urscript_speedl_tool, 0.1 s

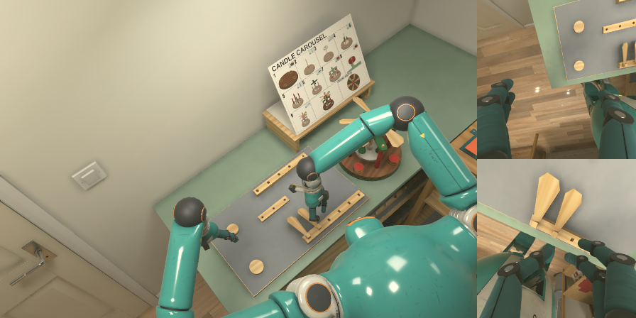R 108 1162 550, 14 98 -15, 39 9 92, 29, tips 0 -16 145, 12 41 146, -12 20 146. L -218 972 371, -1 100 0, 93 1 38, 126, tips 0 75 145, 12 -74 147, -12 -74 147. Base. Camera 1286, -12 82 56, 99 14 0

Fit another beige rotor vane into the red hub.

speedl(in_tool([0.032, 0.000, 0.116, 0.00, 0.00, 0.00]), a=5) # right
rq_move(197) # right
set_thumb([0.000, 0.000, 0.000]) # right
set_index([0.000, 0.000, 0.000]) # right
set_middle([0.000, 0.000, 0.000]) # right
speedl(in_tool([0.000, 0.000, 0.000, 0.00, 0.00, 0.00]), a=5) # left
rq_move(0) # left
set_thumb([0.000, 0.000, 0.000]) # left
set_index([0.000, 0.000, 0.000]) # left
set_middle([0.000, 0.000, 0.000]) # left
set_base([0.000, 0.000, 0.00])
